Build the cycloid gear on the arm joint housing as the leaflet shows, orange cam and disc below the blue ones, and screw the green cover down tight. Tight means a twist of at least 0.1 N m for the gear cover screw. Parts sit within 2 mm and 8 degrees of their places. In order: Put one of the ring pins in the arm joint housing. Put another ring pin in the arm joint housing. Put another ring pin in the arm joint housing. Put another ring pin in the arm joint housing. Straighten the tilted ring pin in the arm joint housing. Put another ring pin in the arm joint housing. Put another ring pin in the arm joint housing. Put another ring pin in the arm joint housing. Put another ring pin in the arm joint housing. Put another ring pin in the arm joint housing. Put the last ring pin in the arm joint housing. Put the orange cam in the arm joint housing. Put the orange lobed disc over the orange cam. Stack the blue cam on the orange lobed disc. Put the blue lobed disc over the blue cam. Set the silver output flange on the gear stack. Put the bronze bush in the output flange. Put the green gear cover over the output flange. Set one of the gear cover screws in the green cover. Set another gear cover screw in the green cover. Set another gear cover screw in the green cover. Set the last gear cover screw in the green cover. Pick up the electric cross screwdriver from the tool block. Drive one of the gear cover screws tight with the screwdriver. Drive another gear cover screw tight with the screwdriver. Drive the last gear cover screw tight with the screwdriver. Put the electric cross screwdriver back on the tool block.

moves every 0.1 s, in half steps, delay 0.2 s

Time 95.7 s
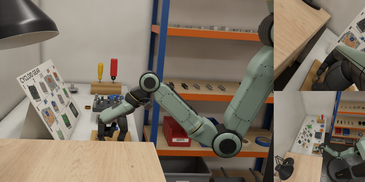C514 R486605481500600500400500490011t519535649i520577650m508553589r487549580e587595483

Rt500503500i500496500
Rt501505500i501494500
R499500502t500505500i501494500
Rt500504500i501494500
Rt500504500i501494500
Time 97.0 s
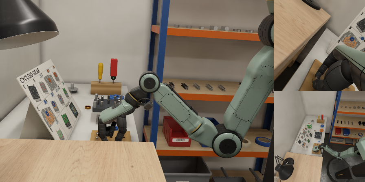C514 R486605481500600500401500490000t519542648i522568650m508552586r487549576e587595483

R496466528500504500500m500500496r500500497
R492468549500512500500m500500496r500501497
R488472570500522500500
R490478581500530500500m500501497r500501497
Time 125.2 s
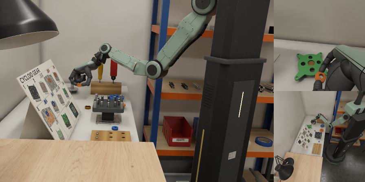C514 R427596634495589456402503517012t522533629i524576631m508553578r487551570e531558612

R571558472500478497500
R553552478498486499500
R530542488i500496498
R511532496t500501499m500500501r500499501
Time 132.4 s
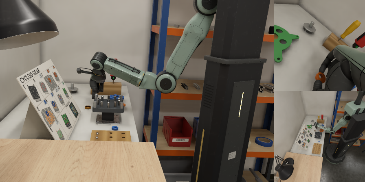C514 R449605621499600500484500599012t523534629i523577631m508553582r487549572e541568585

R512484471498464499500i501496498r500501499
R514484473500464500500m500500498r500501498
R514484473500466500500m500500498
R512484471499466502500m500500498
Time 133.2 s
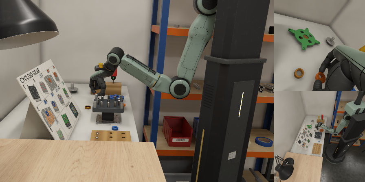C514 R455598608499600500434499575012t523534629i524576631m508553579r487550570e558573583

R511484473500464500500
R514484473499464502500
R514484473497466500500
R513484474500466500500
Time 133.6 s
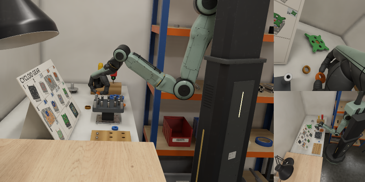C514 R458594602500600500416499554012t523534629i524576631m508553579r487550570e563574583

R513484474500466500500
R512484471498464499500
R512484471498464499500
R514484473500466500500
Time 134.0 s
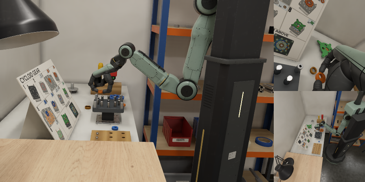C514 R461590596499600500404499530012t523534629i524576631m508553579r487550570e567574583

R514484473498466499500
R514484473498464499500
R512484471497464500500
R512486471498466499500
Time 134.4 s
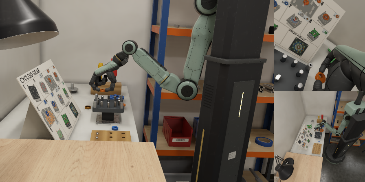C514 R464587589500600500400500502012t523534629i524576631m508553579r487550570e567574583

R512486471500466500500
R512486471500464500500
R515488471498464499500
R513490470498466499500
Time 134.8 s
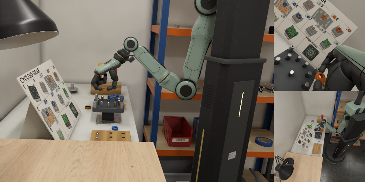C514 R467584583499600501403499475012t523534629i524576631m508553579r487550570e566574584

R513492470498466499500
R516496467498464499500
R518508461498466499500
R518520461498470499500
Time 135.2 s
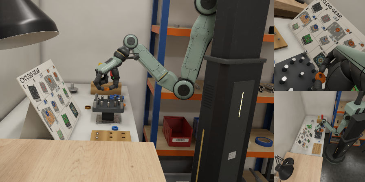C514 R470581576499600500414500450012t523534629i524576631m508553579r487550570e564574584

R514530473500480500500
R507534485500490500500
R502522494t500501499i500497498m500500501r500500501
Rt500500499m500500502r500500502
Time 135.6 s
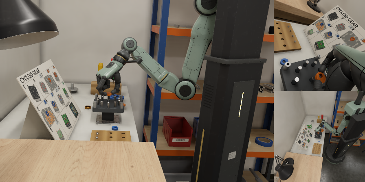C514 R473586569500600501425500434012t523534629i524576631m508553579r487550570e565574583

hold
Rm500500502r500499502
R500500500500498500500
R504502498500496503500
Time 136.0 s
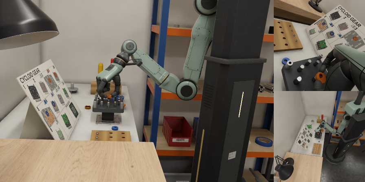C514 R473588568500600500425500433013t523533629i524576630m508553580r487550571e566574583

R505504497502494504500
R502510497
R501514498502498501500
R500518500
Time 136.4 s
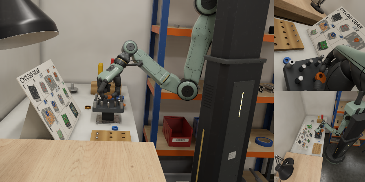C514 R474589568498600501428499431013t523533629i524576630m508553581r487549572e568574583

R500522500
R502522501
R502520501
hold
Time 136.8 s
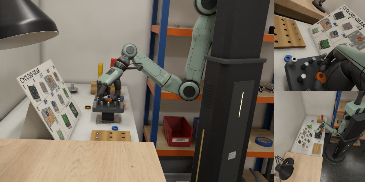C514 R474593568498600501428499431013t523533629i524577630m508553581r487549572e570574583

R502506501
Rt498501500
Rt499502500i501496499m500500499r500501499
Ri501495499m500500498
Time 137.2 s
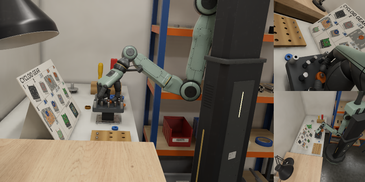C514 R474595568497600501428499431013t524533628i523577630m508553581r487549572e571575583

Ri500497499m500500499r500500499
R500502500t500500499i500499500m500500501r500499501
Rt500499500i500500499
Rt500498500i500501500
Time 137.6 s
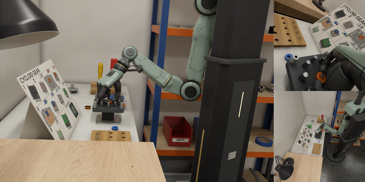C514 R474595568497600501428499431012t524534629i523577630m508553580r487550571e571575583

Ri500501500
Rt500498500i500502500
Rt499495501i499505499
Rt499494501i499506500
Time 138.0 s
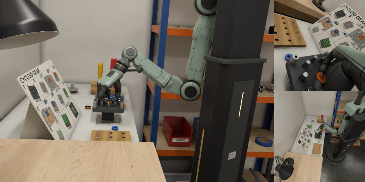C514 R474595568498600501428499431014t524532629i523578630m508553581r487549573e571575583

Rt499495500
Rt499497499i500504500
Ri500503500
Ri500502500
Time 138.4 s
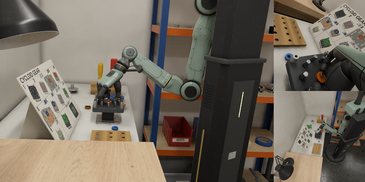C514 R474595568498600501428499431023t524526629i523583630m508553581r487549573e571575583

Rt499500500
Rt499501500i500500501
Ri500499500
R500492500t498496500i499506500m500500503r500500503
R500476500t497491507i498512505m500499506r500499505
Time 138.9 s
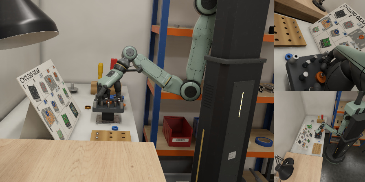C514 R474595568498600501428499431024t523525628i523584630m508553581r487549573e571575583

R500454500500500500500t495486514i497513510m500500506r500499505
R501432506500504500500t494484517i497516516m500500504r500500504
R503418512501510498500t498490513i499508514m500500502r500500502
R503416522500514497500t502494506i501502507m500500502
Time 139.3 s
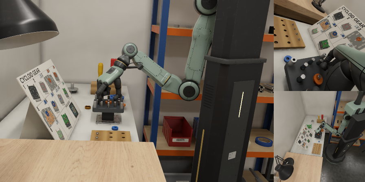C514 R474590568497600501428499431038t520517636i520596636m508552587r487548577e569574583

R504426537498516499500t503496502i501505503
R508446552498516499500t501492500i500509501
R509468566500516497500t500489500i500512501
R511494580500516497500t500489500i500509500
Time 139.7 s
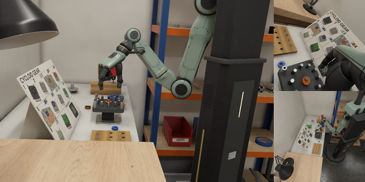C514 R475572573498600501421499438055t520505649i520605649m508552589r487548579e560573585

R515514588500518497500t500494500
R515530591500520497500
R513544587501520498500
R512558578501520498500r500500501
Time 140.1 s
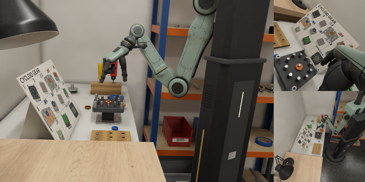C514 R478570590499600500414499449075t520492649i519619650m508552590r487548579e559573589

R510568569501518498500
R509578553501516498500
R506578535502512501500
R504564518502508501500
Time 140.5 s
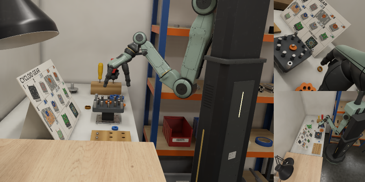C514 R480582607500600499407500462075t520492649i519619650m508552590r487548580e567574589

R503542505
R500520500
R500506500
hold
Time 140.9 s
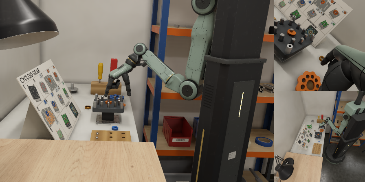C514 R481595612500600499405500468075t520492649i519619650m508552590r487548580e573575585

hold
R500520500
R498540499
R498544499
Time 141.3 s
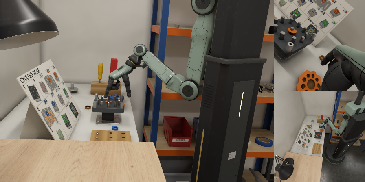C514 R481596612500600499405499468075t520492649i519619650m508552590r487548580e574575585

R499538502503500500500
R502532501
R500526500
R500514500
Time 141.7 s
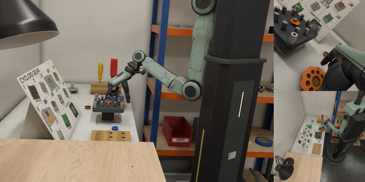C514 R481605612500600500405500468075t520492649i519619650m508552590r487548580e576575583

hold
R500500500
hold
Rt500501500i500498500
Rt500504500i500495500
Rt500504500i500495500
Rt500504500i500496500
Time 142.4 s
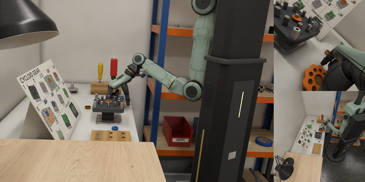C514 R481608612500600500405500468074t520493649i519619650m508552590r487548580e578575582

Rt500503500i500496500
Rt500504500i500496500
Ri500496500
Rt500501500i500499500
Rt500504501i500495501m500500498r500500498
Rt500509501i500491501m500499496r500500496
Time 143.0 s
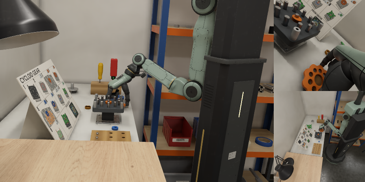C514 R481608612500600500405500468064t520499649i520611650m508552590r487548580e578575582

R500498500t500510501i501490501
R500486500m500500496r500500496
R500472500m500500496r500500497
R500456497m500500496r500500497
R499442494500502500500t500509501m500500496r500500497
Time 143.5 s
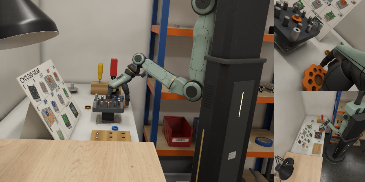C514 R481607612500600500405500468062t520500649i520610650m508552585r487548576e577575582

R498428486500506500500
R497418475498510499500m500500496r500501497
R494424459498510499500
R492438445500510500500i500490501m500501497r500501497
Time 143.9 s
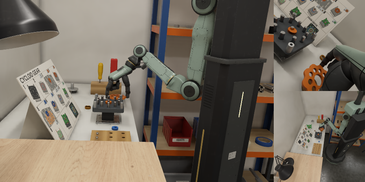C514 R481594611500600501404500470062t520500649i520610650m508552580r487549572e575575584

R488456427500510500500
R487470413498512499500t501509501m500502499r500501498
R488484409497512500500
R486494408499510502500m500501499r500502499
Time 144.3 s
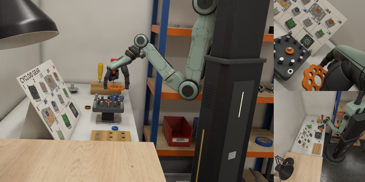C514 R479580599500600501402500478062t519500649i520610650m508553577r487550569e572575584

R486502408499510502500
R488506412499510502500
R492512433
R495516455
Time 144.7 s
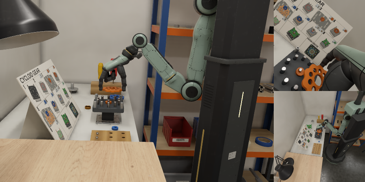C514 R476579578500600501401500488063t520500649i520609651m508554576r487552567e572575582

R496512479
R499504494
hold
hold
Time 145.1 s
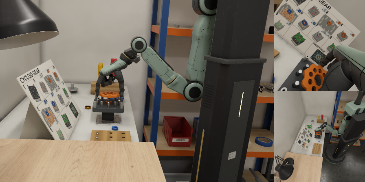C514 R474581567500600501401500490063t520500649i520609651m508554575r487552567e573575581

R497502500504502501500
R496504499508502499500
R496508499
R498514499503500500500
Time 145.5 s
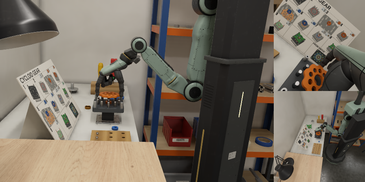C514 R474582567499600502400500490063t520500649i520609651m508554575r487552567e573575581

R502518501
R502518501
R500518500
R500520500
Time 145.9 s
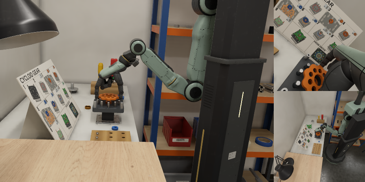C514 R474585567500600505400501491063t520500649i520609651m508554575r487552567e574575581

R500520500
R500518500
R500510500
hold
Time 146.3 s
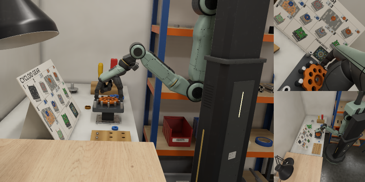C514 R474589567500600505400501491063t520500649i520609651m508554575r487552567e577575581

hold
hold
hold
R503502500
hold
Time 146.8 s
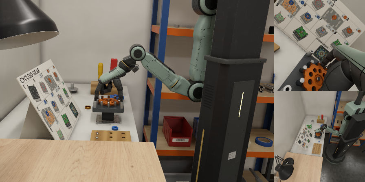C514 R474590567500600505400500491063t520500649i520609651m508554575r487552567e578575582

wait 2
R500502500t500509501i501491501
Rt500504500i500496500
Rt500499500i500501500
hold
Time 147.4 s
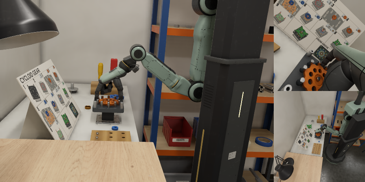C514 R474590567499600505400500491063t520500649i519610651m508554575r487552567e578575582

Ri500501500
Rt500499500i500501500
Ri500502500
Rt500495500i500506500m500500501r500499501
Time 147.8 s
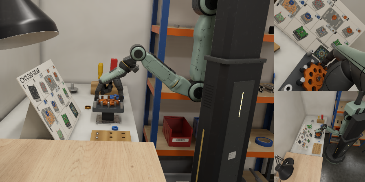C514 R474590567499600505400500491066t520498649i519611650m508554575r487552567e578575582

Rt500492499i501511498m500499506r500498506
Rt500492498i501513497m500498509r500497508
Rt500494499i501506499m500498509r500497508
Ri500502500m500500507r500499506
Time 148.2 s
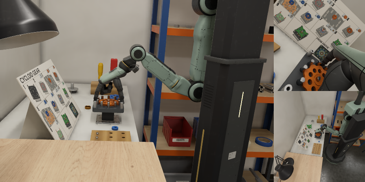C514 R474591567500600505400500491076t520491649i520620649m508553579r487550571e578575582

Rm500500505r500500504
Rt500505501r500500503
R500486500t500509501i500496501m500500502
R501468498t500511501i500493501r500500501
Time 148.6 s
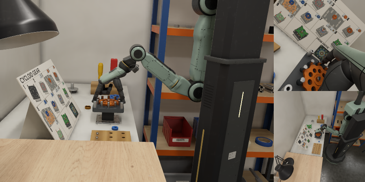C514 R474591567500600505400500491083t520487647i520625649m508552588r487548579e578575582

R508450483504502501500t500511500i500491501
R515440461509506502500t499511500i499491500
R522450443513508500500t499511500i499490500
R525468436514508498500t500509498i500490500
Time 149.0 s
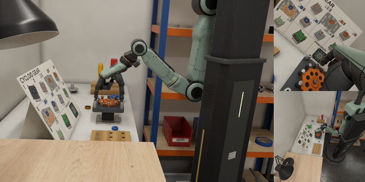C514 R475582565499600507400500492064t520501649i520615650m508552590r487548580e575575581

R526484434514508498500t501510491i500490498
R527508437516510500500t502511484i500490492
R526534441516510500500t502509483i501490487
R519562454516510500500t501504490i502491484
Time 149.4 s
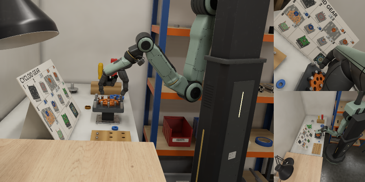C514 R481576551500598518400500499042t520515643i519601649m508552590r487548580e569574577

R512584466518510499500t501505495i502495491
R506596479517510498500i501496494
R503594490514510498500t500500499i500500501
R501572496508506499500t499503499i500496500m500500498r500500498
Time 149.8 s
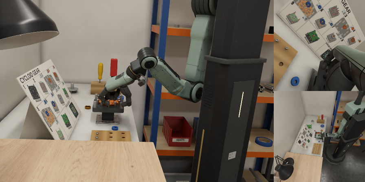C514 R484592542502595532400500507028t522524629i522590632m508552590r487548580e572574576

R501548498503502500500t499498500i500500499m499500500r500500499
R500524500t500499501i500501500r500500501
Rt501507499i501493497m500500499r500500499
Rt501501500i501498499m501500500r500500501
